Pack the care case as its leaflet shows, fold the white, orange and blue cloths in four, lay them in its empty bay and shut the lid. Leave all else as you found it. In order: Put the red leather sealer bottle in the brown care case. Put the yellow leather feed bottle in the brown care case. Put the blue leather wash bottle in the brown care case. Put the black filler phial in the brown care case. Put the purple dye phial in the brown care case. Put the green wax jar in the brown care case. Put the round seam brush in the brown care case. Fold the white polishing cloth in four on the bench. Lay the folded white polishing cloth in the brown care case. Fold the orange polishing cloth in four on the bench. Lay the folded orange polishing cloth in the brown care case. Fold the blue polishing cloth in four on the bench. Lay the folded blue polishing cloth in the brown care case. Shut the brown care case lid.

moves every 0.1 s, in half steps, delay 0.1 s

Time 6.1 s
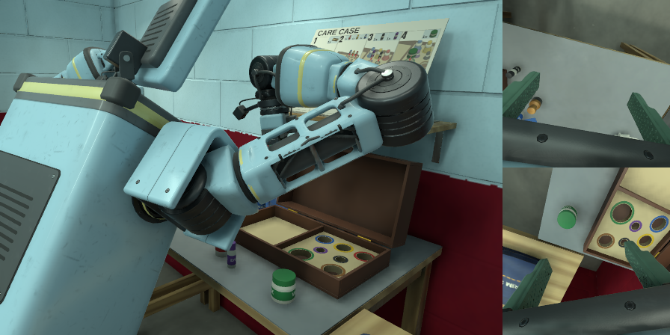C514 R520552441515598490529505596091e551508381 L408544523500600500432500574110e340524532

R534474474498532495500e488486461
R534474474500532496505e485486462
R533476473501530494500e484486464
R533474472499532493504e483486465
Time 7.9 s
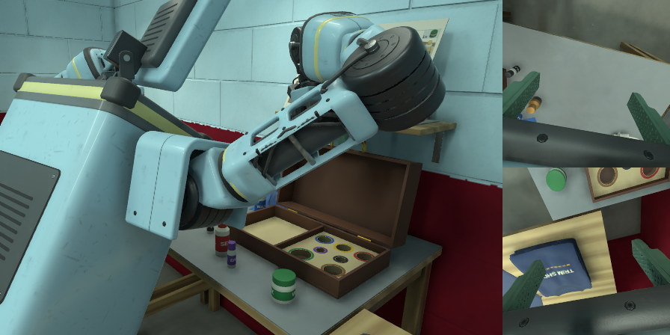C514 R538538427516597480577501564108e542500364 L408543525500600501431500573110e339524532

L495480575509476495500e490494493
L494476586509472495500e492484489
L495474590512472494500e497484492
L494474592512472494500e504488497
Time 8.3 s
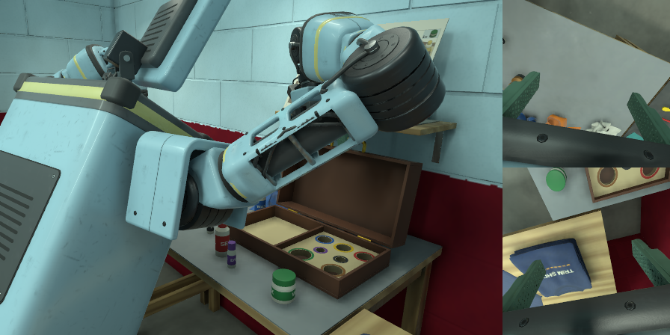C514 R538538427516597480577501564108e542501364 L407539541503600506420498559110e338522531

L495474590512472494500e508492502
L495474590512472494500e513492504
L494474592512470494500e518488504
L494474592512470494500e521486503
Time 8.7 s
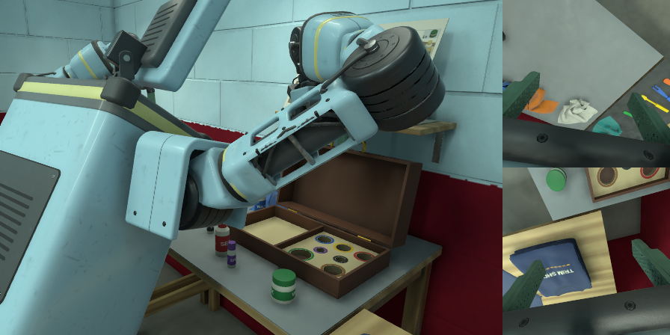C514 R538538427516597480577501564108e542500364 L405533560504599515409498541110e341520532

L495474590512472494500
L495474590512472494500
L495476584512474494500
L497484563508480497500
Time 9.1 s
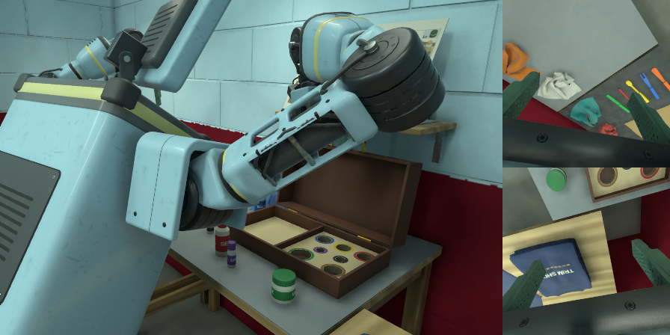C514 R538538427516597480577501564108e542501364 L404528580504597523402499521110e347517533

L497490539507488499500
L498494519
L500498504503498499500
hold
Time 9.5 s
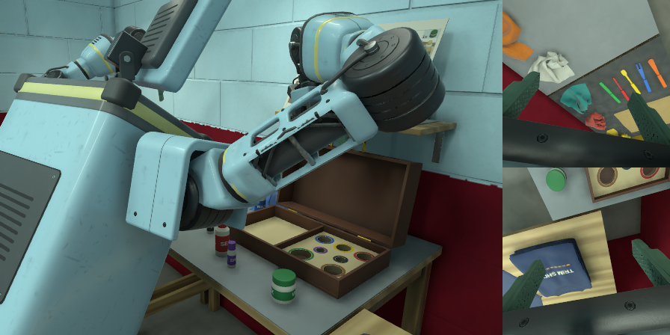C514 R538538427516597480577501564108e542501364 L403526587503596527401500513110e349516534

hold
hold
L504500502498500499500
L513502504498496495500
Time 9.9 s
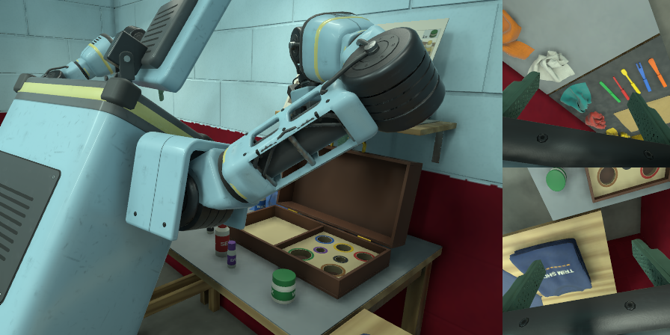C514 R538538427516597480577501564108e542501364 L404526587504596527401500513110e350516534

L529504505498492490500
L543508507496488485500
L557510510493482481500
L573514510491478476500
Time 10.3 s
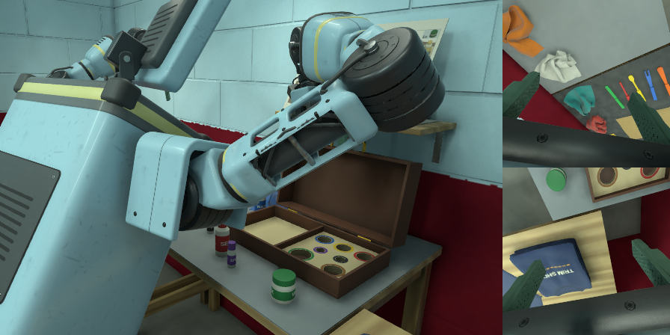C514 R538538427516597480577501564108e542501364 L412527589511596525401511503110e354516535

L586518510487474472500
L597522511482470467500
L608524510479464466500
L616528507473462463500e557512511
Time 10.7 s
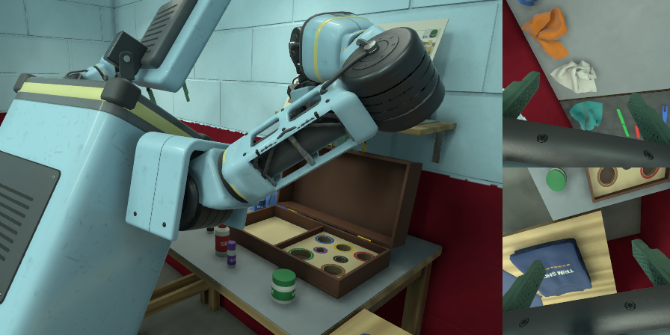C514 R538538427516597480577501564108e542501364 L433532591528594518408532478110e365518539

L625532502468458460500
L628534501462454460500
L629538499455452461500
L630542498449450463500
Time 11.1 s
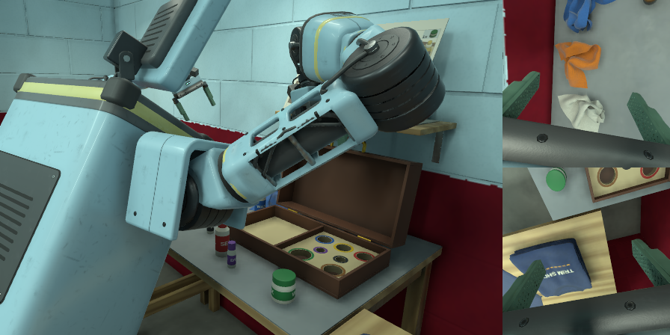C514 R538538427516597480577501564108e542501364 L460539591551586505433543439110e380524541

L627546494445448463500
L621546493439448464500
L614550494436448467500
L606552495434450471500
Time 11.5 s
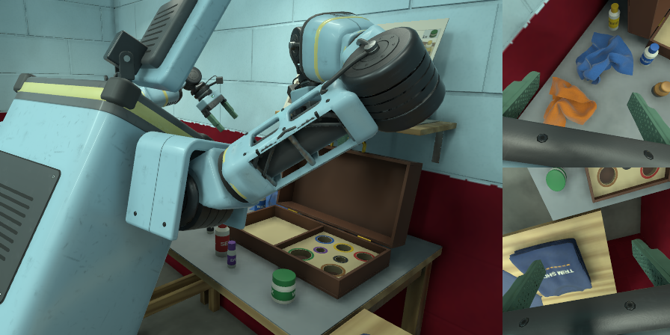C514 R538538427516597480577501564108e542501364 L487550590571570494473520406110e394534541

L595552496434454475500
L586554497433456477500
L574554498438458482500
L563554499441462485500
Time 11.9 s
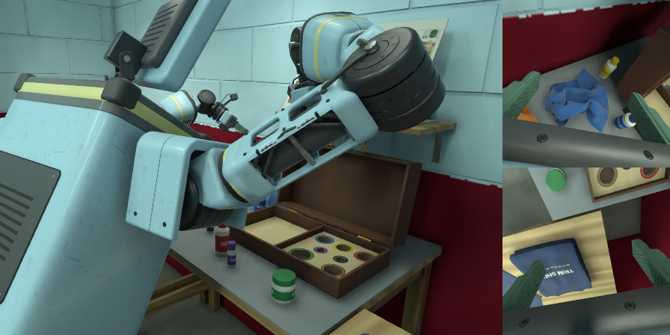C514 R538538427516597480577501564108e542501364 L505561589584553491506473404110e407544539

L552548498447466486500
L542546500454472489500
L533538500462476491500
L524530500469482494500
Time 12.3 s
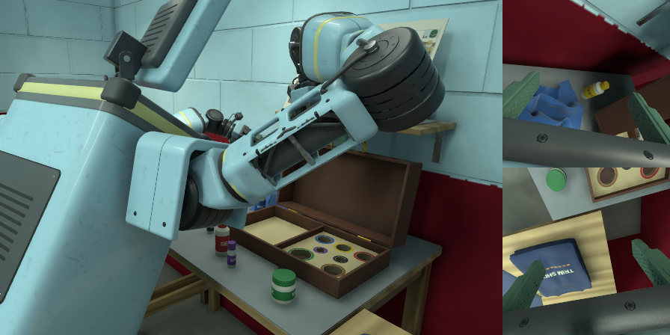C514 R538538427516597480577501564108e542501364 L515571589590542493522441423110e413552536

L513522500479488497500
L509512500490494498500
L502506501
L500500500500500500500
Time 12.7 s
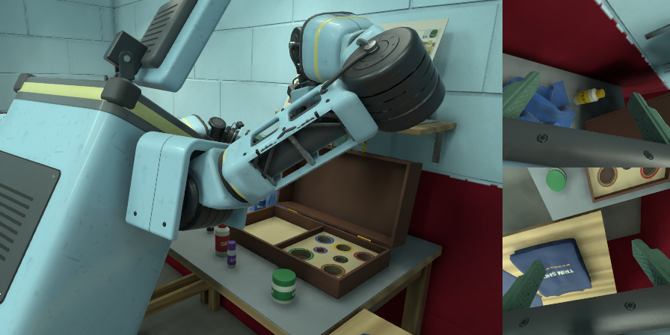C514 R538538427516597480577501564108e542501364 L517574589592540494525433430110e415554535

hold
hold
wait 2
R504500497
R508502493502500501500e499504488
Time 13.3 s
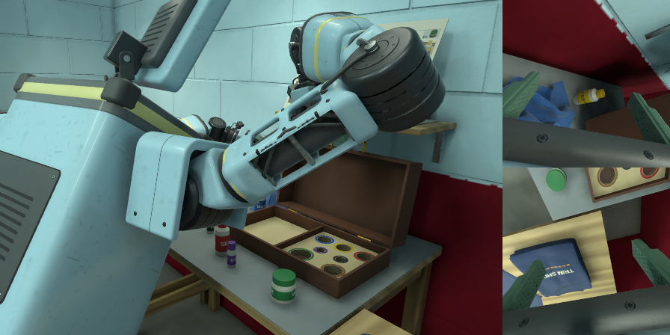C514 R538538427516597480577501564108e542501363 L517574589592540494525433430110e415554535

R510504489504500502500e498506481
R511504485505500503500e498510477 L501500498
R514506485505498504500e499516475
R518508482506496505500e500522471
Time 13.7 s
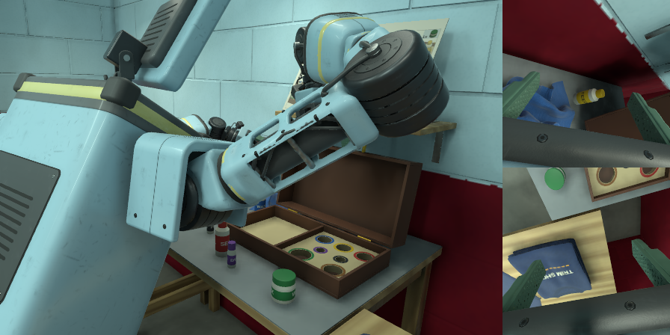C514 R541539424514597483577500564108e542503359 L517574589592540494525433430110e415554535

R518510480506496505500e500524467
R519514478507496508500e500526467
R519518478509494509500e501532465
R521522479511492510500e502540463
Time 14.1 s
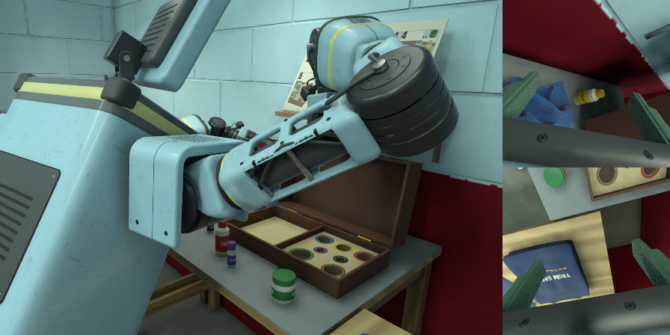C514 R545542420509599488575501566108e542509351 L517574589592540494525433430110e415554535

R520524481511490510500e503544466
R518528484511488510500e504546469
R515532487513486510500e507552472
R512536493515482511500e509560476
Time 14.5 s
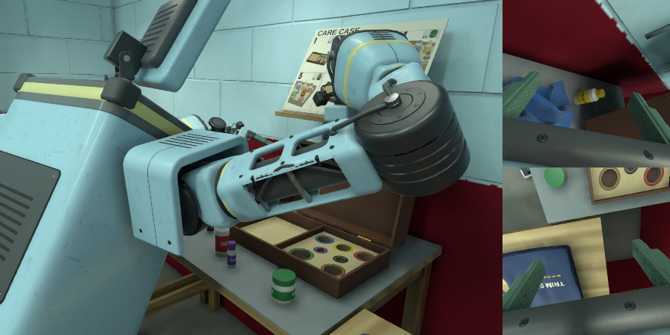C514 R549547416503600497569500572108e544520344 L517574589592540494525433430110e415554535

R511538501515480510500e512564484
R507540508515476510500e511560490
R501542516515472510500e514562498
R497542525515468510500e518564504
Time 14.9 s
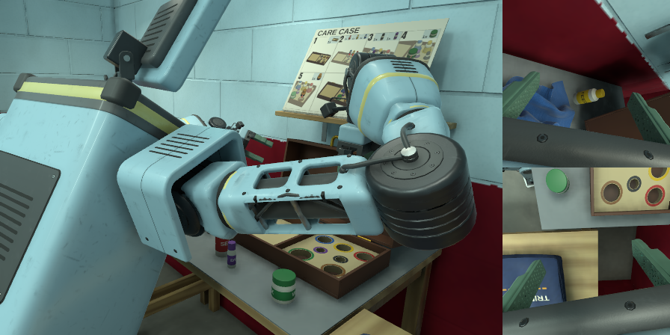C514 R551556417494599508556497583108e546534342 L517574589592540494525433430110e415554535

R493542532516466508500e523566517
R489540541517462506500e522564524
R482536551518458504500e524558534 Le500500500
R476530555516458503500e526550543
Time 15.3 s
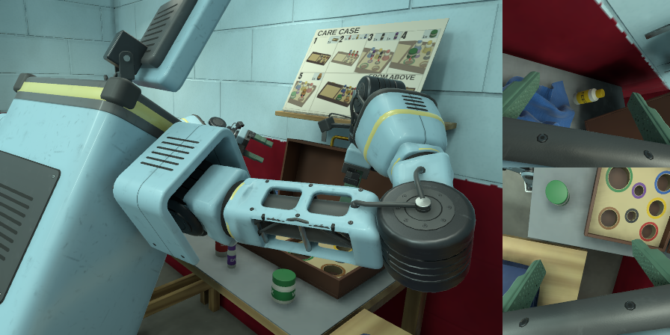C514 R548565425484597518533488594108e551547347 L517574589592540494525433430110e415554535

R470526563518452500500e527544555
R466522568517452497500e526538557
R462516566515452496500e524528560
R457510566514450493500e524518567
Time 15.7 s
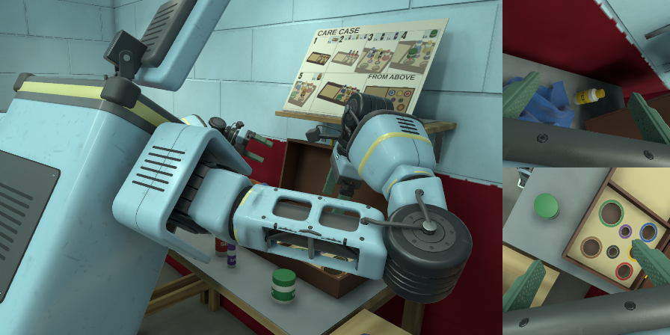C514 R542570438478595523499476597108e557555359 L517574589592540494525433430110e415554535

R454506564513450491500e521506572
R453504562512452488500e518502573
R450502558511452485500e516492569
R451500552510452485500e512482568
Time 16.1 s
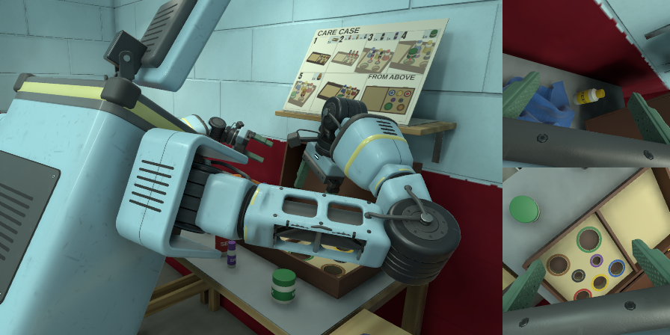C514 R531571452476594523461469587108e561556375 L517574589592540494525433430110e415554535

R453498548509454482500e509478569
R455498543507456481500e507476565
R455498538505458480500e503468563
R459496534503460479500e501460554
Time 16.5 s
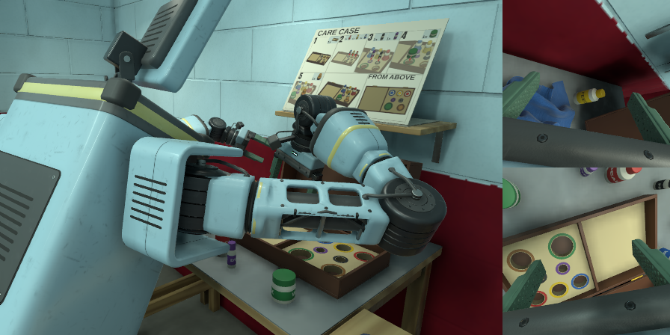C514 R521571462482596521430473566108e562550390 L517574589592540494525433430110e415554535

R465498528502464481500e497464552
R469498523502466481500e496466547
R473500520500470482500e494464539 Le498500499
R478498518501474483500e493464532
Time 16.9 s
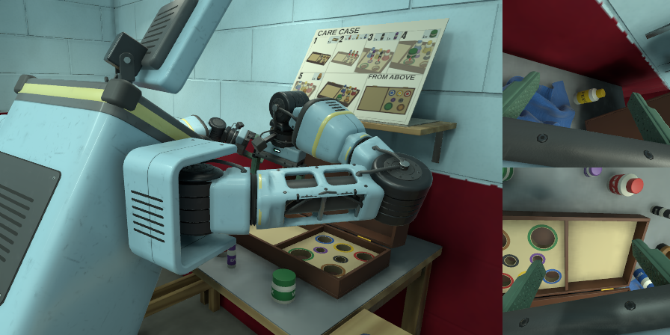C514 R513571468491598518412484544108e561542400 L517575589591540494525433430110e415554535

R482502514501476485500e492468527
R484502510498480486500e492470525
R487498509500484487500e493470519
R490500506501486489500e493478514
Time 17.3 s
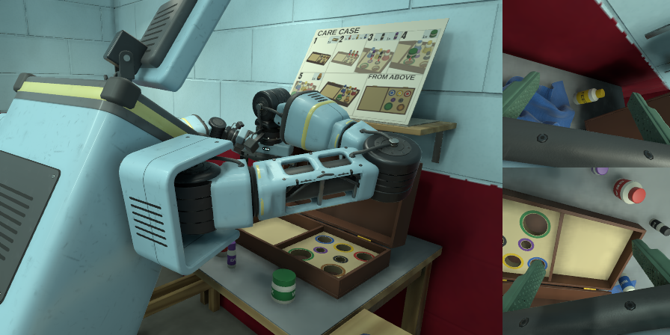C514 R509571471500599517404495529108e559535405 L517574589592540494525433430110e415554535

R493500506499490493500e497488512
R496500503498494495500e498492508
R499500502499496497500
hold
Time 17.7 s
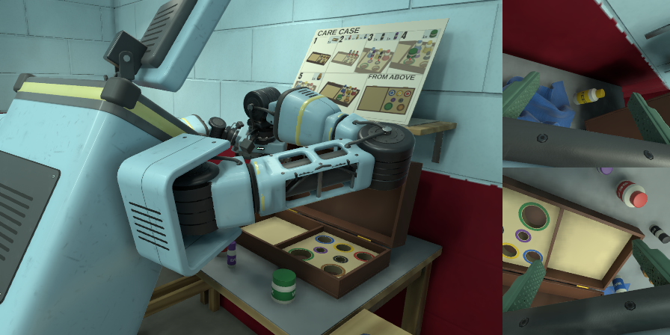C514 R508571471504599517402500522108e558533407 L517574589592540494525433430110e415554535

hold
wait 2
L499500502
L498502504504500500500
L497502505510500502500
